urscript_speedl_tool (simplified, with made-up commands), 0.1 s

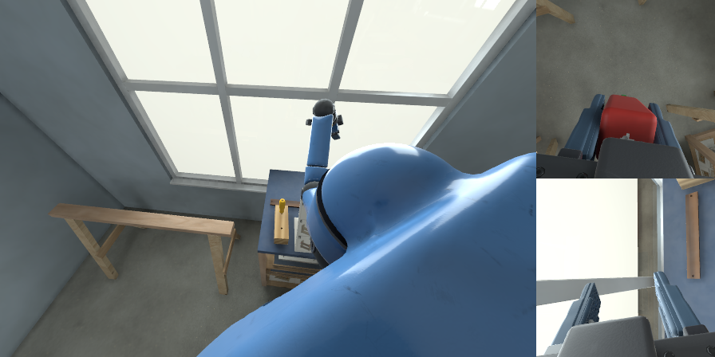R 323 484 738, 52 71 47, 7 52 -85, 62. L -774 595 -58, -30 93 19, 54 0 84, 46. Base. Head -43 48. Camera 1759, 0 75 66, 100 0 0

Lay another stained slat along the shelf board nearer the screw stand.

right: speedl(in_tool([-0.181, 0.113, 0.108, -0.31, -0.16, -0.02]), a=5)
right: rq_move(87)
left: speedl(in_tool([0.000, 0.000, 0.000, 0.00, 0.00, 0.00]), a=5)
left: rq_move(157)
set_base([0.000, 0.000, 0.00])
set_head([0.00, 0.00])
